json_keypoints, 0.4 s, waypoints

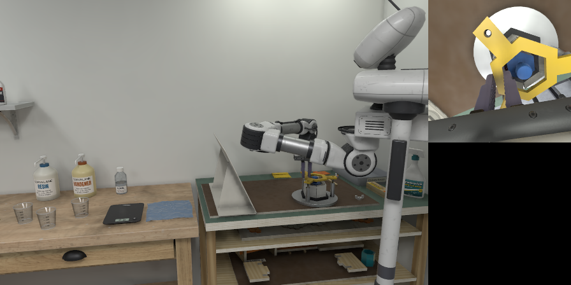R 476 -240 950, 0 0 -100, -92 -38 0, 15. Base. Camera 89 1214 1416, 50 -84 -21, -86 -51 -3
{"arm": {"points": [476.7, -240.3, 1070.4, 492.5, -233.7, 950.4, 460.3, -247.0, 950.4]}, "base": [0.0, 0.0, 0.000]}

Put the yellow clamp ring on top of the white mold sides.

{"arm": {"points": [476.8, -240.8, 1066.4, 490.3, -234.7, 946.4, 462.5, -246.0, 946.4]}, "base": [0.1, 0.0, 0.000]}
